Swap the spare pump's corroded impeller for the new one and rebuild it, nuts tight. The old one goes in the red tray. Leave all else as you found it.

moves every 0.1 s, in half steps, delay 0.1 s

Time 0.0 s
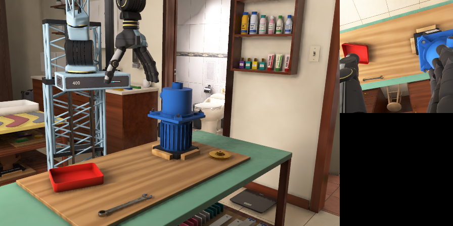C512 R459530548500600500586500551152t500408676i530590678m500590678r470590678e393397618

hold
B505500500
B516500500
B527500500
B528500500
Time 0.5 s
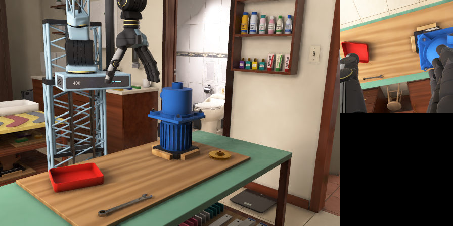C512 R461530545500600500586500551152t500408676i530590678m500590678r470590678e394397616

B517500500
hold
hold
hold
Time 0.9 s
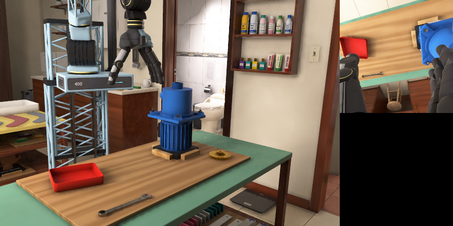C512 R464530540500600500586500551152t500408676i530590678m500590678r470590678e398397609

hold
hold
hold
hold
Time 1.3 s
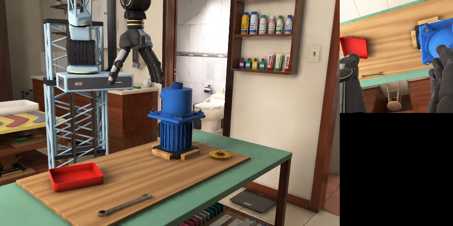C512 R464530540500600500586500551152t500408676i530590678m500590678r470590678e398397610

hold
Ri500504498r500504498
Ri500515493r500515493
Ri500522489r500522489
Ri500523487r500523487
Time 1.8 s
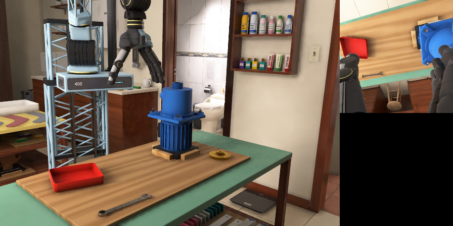C512 R464530540500600500586500551152t500408676i530598675m500590678r470598675e398397610

Ri500518488r500518488
Ri500511491r500511491
Ri500508493r500508493
Ri500506494r500506494
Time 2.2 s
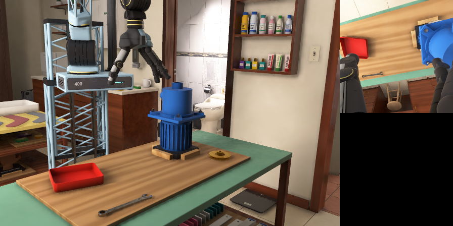C512 R464530540500600500586500551152t500407676i530619662m500590678r470619662e398397610

Rt500501500m500499500
R498500507499496498500t500505500m500496500
R495502514497490500500t500508500i500501499m500492500r500501499
R492502519496486498500t500510500m500490500
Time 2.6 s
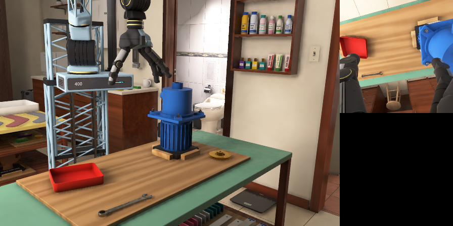C512 R464530540500600499585500553152t500410676i530624657m500587679r470624657e397397610

R492502519496486498500t500511500m500490500
R490502517498486497500t500509499m500490499
R493502518498484497500t500508499m500489499
R493504518498484497500t500506499m500490499
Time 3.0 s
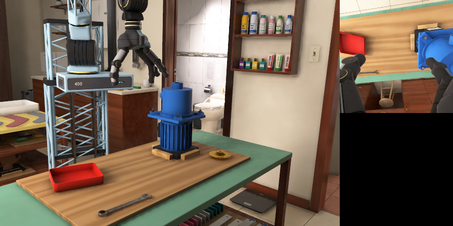C512 R462531544502600497579500561128t500422676i530624657m500574678r470624657e396395614

R493504518496486498500t500506500m500490500
R493504518498486497500t500507500m500489500
R498504517498486497500t500508500m500488500
R498504517498484497500t500509500m500488500
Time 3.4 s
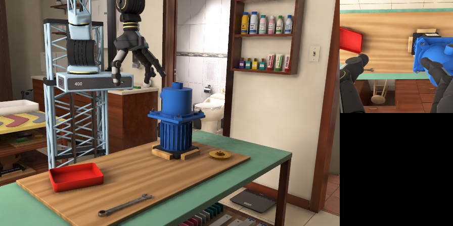C512 R461532548505600495572500570109t500429676i530624657m500561678r470624657e394393618

R498506517498484497500t500509500m500488500
R496506515498484497500t500509500m500488497
R496506515498484497500t500509500m500488492
R498506514498484497500t500509500m500488487
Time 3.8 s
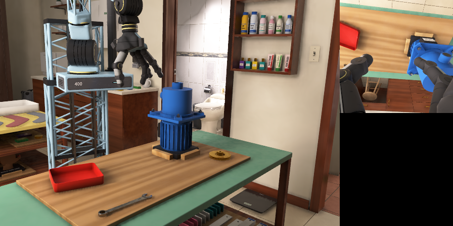C512 R461533551507600494563500578085t500438676i530624657m500547676r470624657e393392620

R499506516498486497500t500509500m500489485
R502508513498486497500t500509500m500490490
R504508512498484497500t500510496m500490495
R503510510498484497500t500511491m500490499
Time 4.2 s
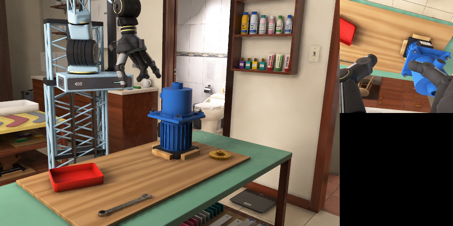C512 R461534554510599493554500584061t500448676i530624657m500532661r470624657e392392622

R501510512499484496500t500512486m500490499
R503510510499484496500t500511485m500489500
R503510510498484497500t500510489m500494499
R506512511498484497500t500508494m500495500
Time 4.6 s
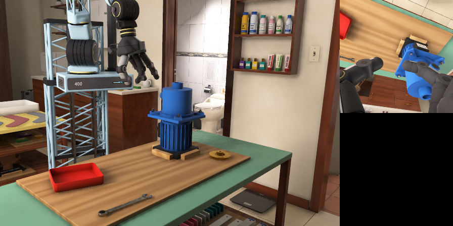C512 R462537556514599493544500590034t500463661i530624657m500521660r470624657e390392622

R509514508499484496500t500507499
R509514506499484496500t500506500
R508514504499484496500t500505501
R508514507499484496500t500507500
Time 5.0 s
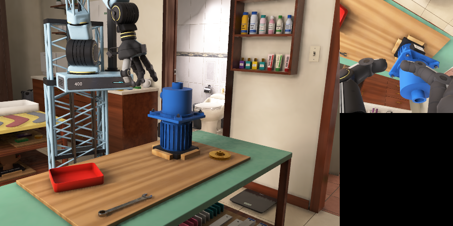C512 R464539558517598494533500594023t500471658i530624657m500517660r470624657e389392620

R509516508499484496500
R509516506498486494500t500506500
R509516506498486494500t500505500
R511516504499484496500t500504500
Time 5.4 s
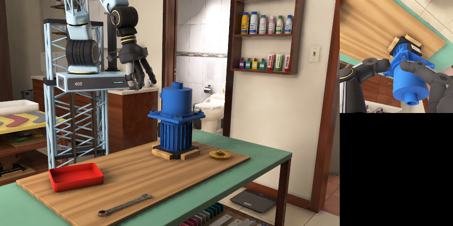C512 R465543559521598495522500597017t500477658i530624657m500517660r470624657e388394616

R512516503499484496500t500501499i500499501m500496499r500499501
R512516503499484496500i500501500m500499500r500501500
R511516504499484496500t500501500m500501500
R511516502499484496500t500502500m500502500
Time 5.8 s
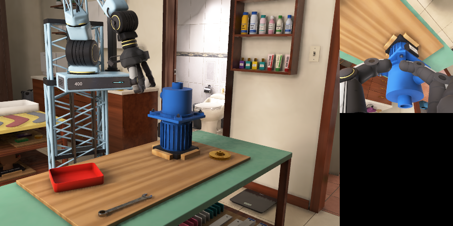C512 R468546560524597497511500599013t500479657i530625656m500515660r470625656e387396611

R512518503501484494500i500499501r500499501
R511516504501484494500t500501500
R510516503500486497500
R511516502500486497500
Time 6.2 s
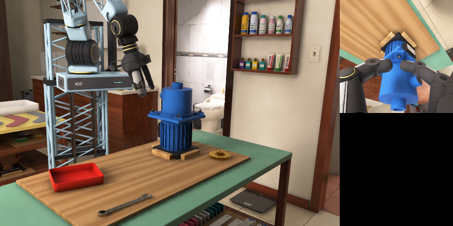C512 R471550561528596500499500600013t500481658i530625657m500517660r470625657e384399604

R512516503499486496500
R510514503501486494500
R508514504502486496500
R510514503500486497500
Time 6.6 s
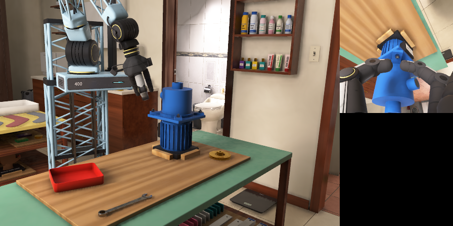C512 R473553562530595503489500599013t500481658i530625657m500517660r470625657e383402598

R511514502500486497500
R510512503500490497500
R507510502500492497500
R505508504500494497500
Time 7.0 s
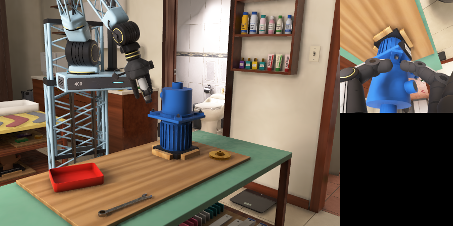C512 R475556562531595506480500598013t500481658i530625657m500517660r470625657e382406593

R504506502500494497500
R503506500500494497500
R503506500
R504504502500496500500
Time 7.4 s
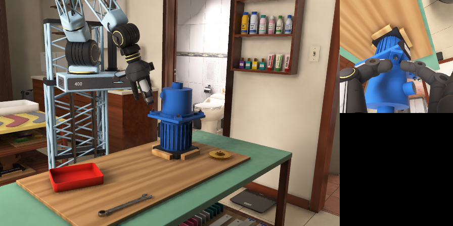C512 R476557563533594508476500597013t500481658i530625657m500517660r470625657e380408589

R504504502500496500500
R503502500500496500500
hold
R500500500
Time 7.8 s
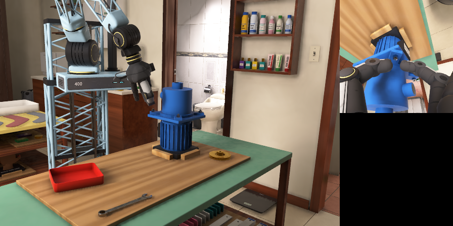C512 R477558563533594509473500596013t500481658i530625657m500517660r470625657e381409588

hold
hold
R512508503
R526520505502500499500
R534524505
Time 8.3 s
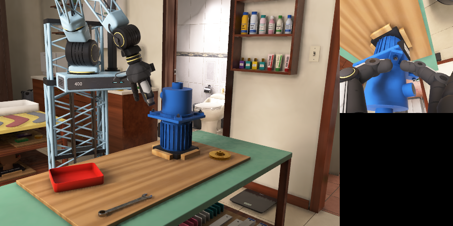C512 R477558563533594509473500596013t500481658i530625657m500517660r470625657e381409587

R528522504
R519512506
R512508503
R509510496
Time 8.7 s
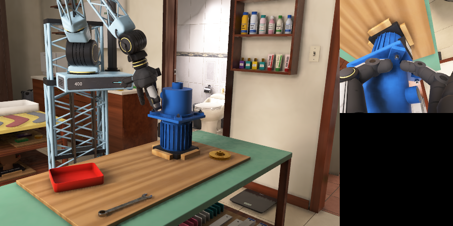C512 R483563564533594510473500596013t500481658i530625657m500517660r470625657e387412583

R509512488
R496510485
R478504484
R466500485
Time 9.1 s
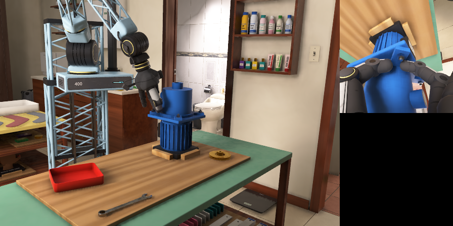C512 R485565562533594510473499596013t500481658i530625657m500517660r470625657e388414581

R462502483
R468502497m500495499
R478502524m500493499
R501502534m500494499
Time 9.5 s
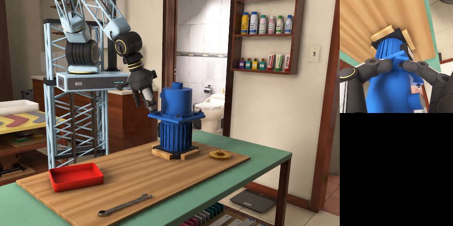C512 R478565561533594510473499596017t500481658i530625657m500521661r470625657e383414582

R522500526m500498500
R532502523m500501500
R533502521t500503499
R527502502m500501500
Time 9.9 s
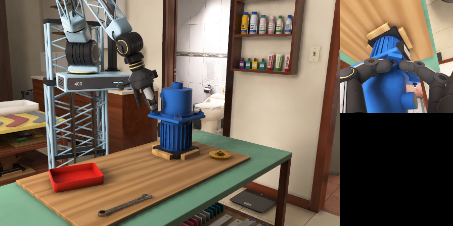C512 R480564565533594509474500596014t500478658i530625657m500516660r470625657e386412583

R519502476t500505499
R501500464e496510488
R479500476t500501500
R468500484
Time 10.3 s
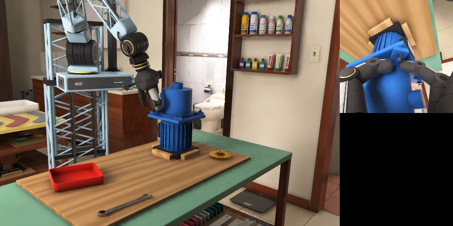C512 R484565562533594510473499596011t500482657i530625657m500517660r470625657e388414581

R464502482t500499500
R468502497
R479502523m500493498
R502502536
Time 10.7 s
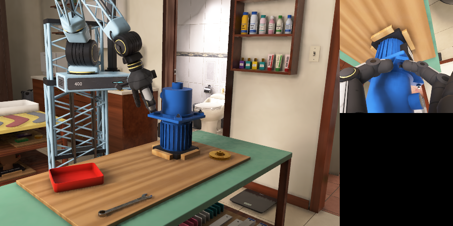C512 R478565561533594510473499596015t500482657i530625657m500521661r470625657e383413582

R522498526m500499500
R533500521t500501500
R534500522
R527496520t500503500
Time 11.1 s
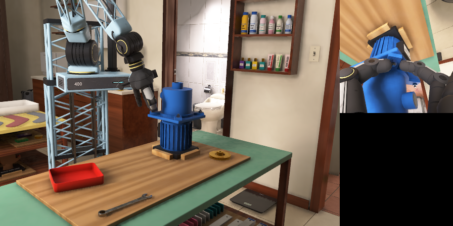C512 R480564565533594509474500596014t500479658i530625657m500516660r470625657e386412584

R519488508
R512488499
hold
Rt500499500
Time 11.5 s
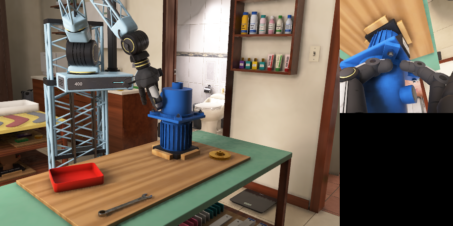C512 R485563567533594510473500596012t500481658i530625657m500517660r470625657e389411585

Rt500499500
R499500498
R500504483
R501512467
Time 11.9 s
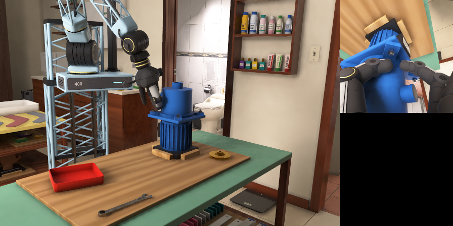C512 R485563567533594510473500596012t500481658i530625657m500517660r470625657e389411585

R489512466
R476506478
R468498484
R464500482
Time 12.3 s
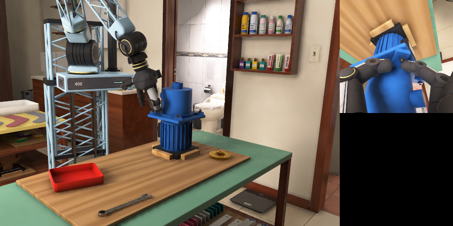C512 R483564562533594510473500596016t500481658i530625657m500520661r470625657e386414581

R465504496m500495498
R478504524m500492497e495484521
R502500536e516482521
R522498526m500499499e526490511
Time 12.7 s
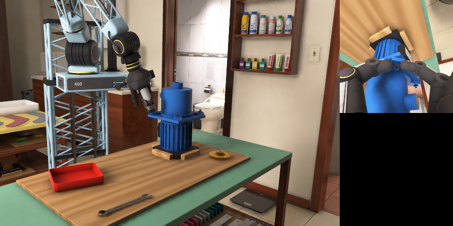C512 R477564563533594510473500596013t500480658i530625657m500517660r470625657e382413583

R532500519500500500500m500501500e528496501
R533500521t500503499e530498503
R528502504e521506494
R519502476t500504498
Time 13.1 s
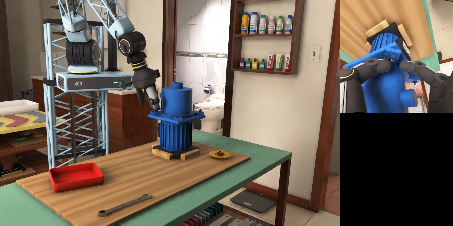C512 R483564567533594509474500596015t500479659i530625657m500517660r470625657e388411584

R499500461t500502499
R479498476
R468498484
R464502482t500499500
